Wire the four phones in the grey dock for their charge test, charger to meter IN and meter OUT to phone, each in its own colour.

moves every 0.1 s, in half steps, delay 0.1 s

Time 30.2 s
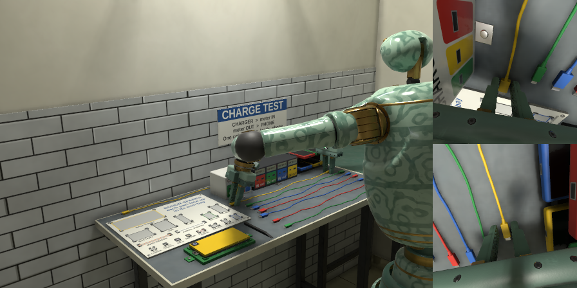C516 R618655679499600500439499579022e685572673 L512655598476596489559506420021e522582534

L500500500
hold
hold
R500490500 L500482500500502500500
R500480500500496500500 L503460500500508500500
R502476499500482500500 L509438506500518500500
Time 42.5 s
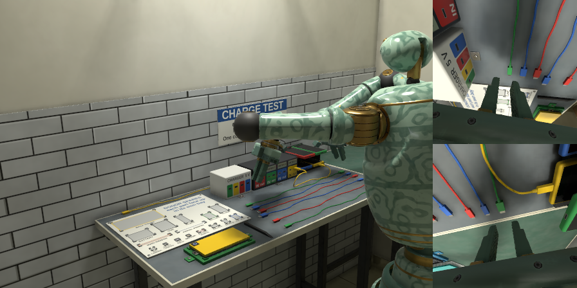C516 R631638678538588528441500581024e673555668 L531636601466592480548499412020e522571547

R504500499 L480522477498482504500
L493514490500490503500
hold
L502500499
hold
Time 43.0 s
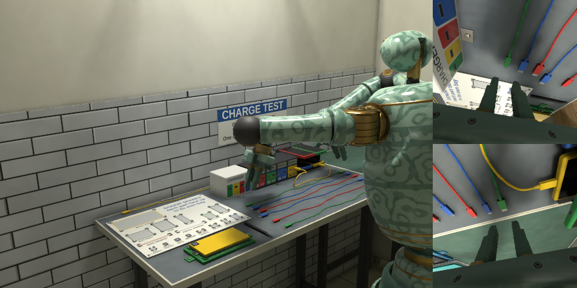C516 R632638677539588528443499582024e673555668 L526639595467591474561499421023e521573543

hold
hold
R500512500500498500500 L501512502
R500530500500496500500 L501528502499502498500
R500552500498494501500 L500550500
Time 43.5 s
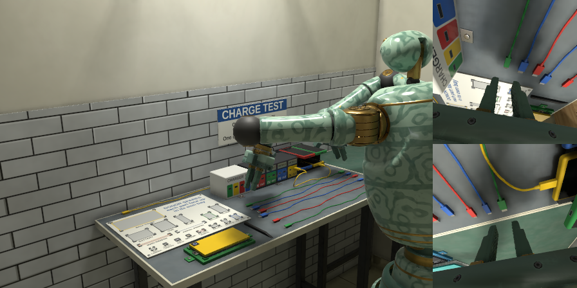C516 R632639677539588528442499582024e673556668 L526641595467591474561499421023e521573543

R500564500498492501500 L502564499500502497500
R499556498 L502556499502502499500
R499536498 L500538500
R502518499 L500520500
R503508500 L502508499
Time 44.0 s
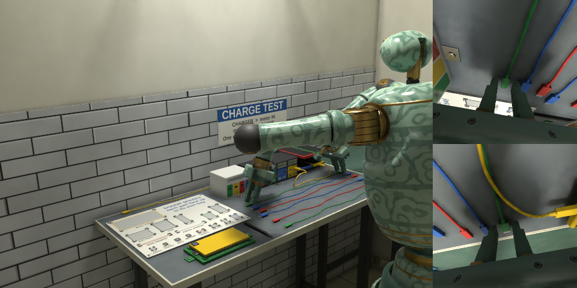C516 R632652678538588529439500579024e671565668 L526653595468591474560498420023e522580545

hold
R500502500
R500502500500498500475 L500502500500500500477
hold
hold
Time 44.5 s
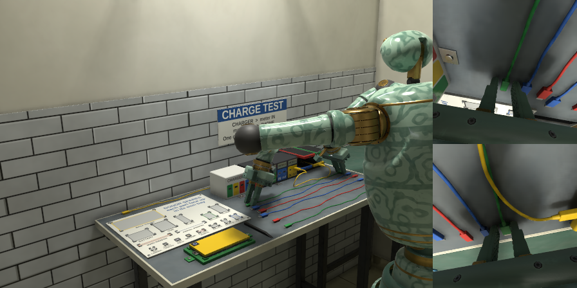C516 R632654677537588529439500579015e671565668 L526655595468591474560499420023e522580545

hold
hold
hold
R500486497501498502500 L502490499
R502468493501494502500 L505474496499504498500
R511450482500486500500 L515450486498514497500
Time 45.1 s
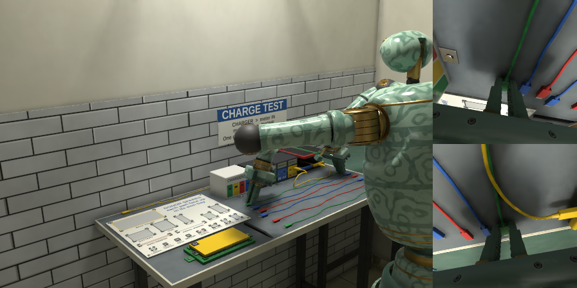C516 R632652677536588530437499578014e671564668 L526654595468591474560498420011e522580545

R520440470500478500500 L526436475494524495500
R525436463500474500500 L533432465491528494500
R528436461499472498500 L537432459488530494500
R528440461499472498500 L538436458486530495500
R528446461499474498500 L537442459489528496500
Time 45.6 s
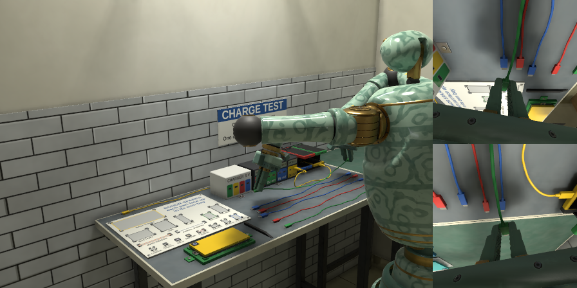C516 R637636668528588538421499562014e678550668 L533637587466591476539490408011e521572538

R524456469499480498500 L527458469490520497500
R515468476499484498500 L517472482493514498500
R491486482500486500500 L508486497497512500500
R465498484500484500500 L499496508500514500500
R437504480502476499500 L493500518503522500500
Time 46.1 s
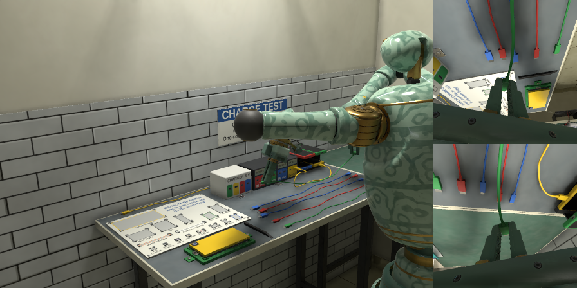C516 R640628662522588541412499548014e683541667 L538629582464590477524485404011e521567534

R418506475500466500500 L489500526504530502500
R407506470500462500500e440514478 L489500528506534501500
R407506470501462502500 L490500530504536499500
R407506470500460503500 L491500532504538499500
R405506472498460501500 L489500531506538501500
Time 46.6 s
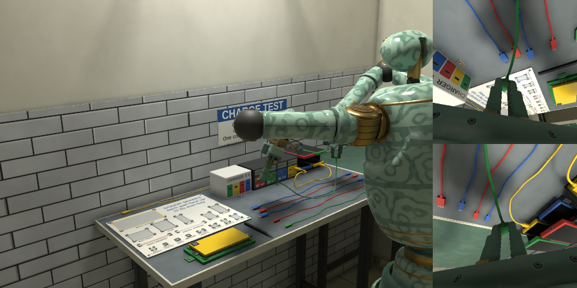C516 R616630655508588547402500517014e667544661 L536629590459591492493488401011e521566533

R405506472500460500500 L490498530506536501500
R404506470501460502500 L490498530504536499500
R404506470500462503500 L489500531506536498500
R405506472500462503500 L489500531506536498500
R405506472500460503500 L490500530504536499500
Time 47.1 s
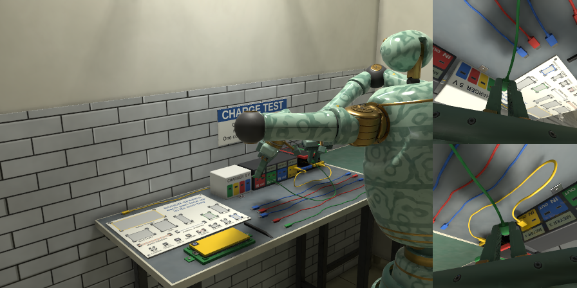C516 R590632648492588547402500482014e653548652 L533629598461592510460493409011e522567530

R405508472501460502500 L490498530503538498500
R407512473500460500500 L490498530503538498500
R409518476498462501500 L489500528505536496500
R423528485500466503500e475556481 L490500530505534496500
R442536494500472503500e483564491 L491500527503532498500
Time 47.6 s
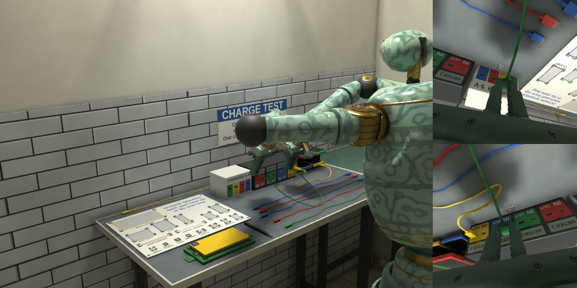C516 R565635641476588540414500448014e642557642 L530630607470592525431497427011e522568526

R470530500501482502500e494548499 L493498523502524499500
R490516503 L495498516502514499500
R500506503 L499498506502508499500
hold
hold
